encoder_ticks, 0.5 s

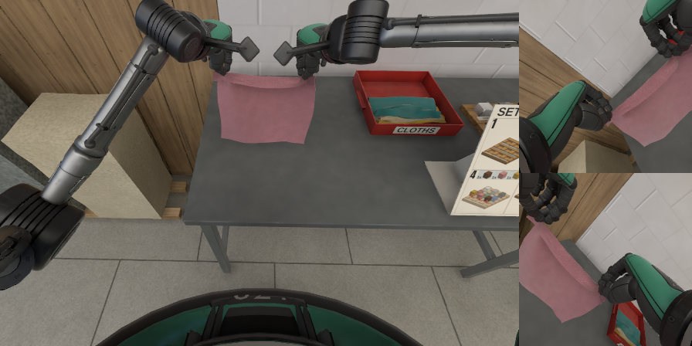R joints 104 44 -111 109 39 -51 73, 572 -100 315, 33 -2 -94, 91 25 32, 0, tips 15 39 124, 21 52 126, 5 52 125, -13 47 122, -27 49 109. L joints 41 22 -35 108 15 -77 26, 572 79 323, 34 1 -94, -91 25 -33, 0, tips 15 -42 123, 21 -54 125, 4 -53 124, -12 -50 122, -28 -52 109. Torso joints 394. Base. Head 0 54. Camera 79 0 623, 58 0 -82, 0 -100 0
3232,2553,790,3284,2491,1463,2874,0,15,39,124,21,52,126,5,52,125,-13,47,122,-27,49,109,2520,2304,1646,3276,2218,1170,2348,0,15,-42,123,21,-54,125,4,-53,124,-12,-50,122,-28,-52,109,394,0,0,2048,2048,2662

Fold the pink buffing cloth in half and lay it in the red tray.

3232,2559,789,3283,2491,1469,2871,0,15,45,122,21,46,124,5,50,124,-13,48,122,-27,49,109,2524,2298,1641,3270,2214,1168,2349,0,15,-45,122,20,-51,124,4,-54,124,-12,-49,122,-28,-52,109,394,10,-31,2047,2046,2661
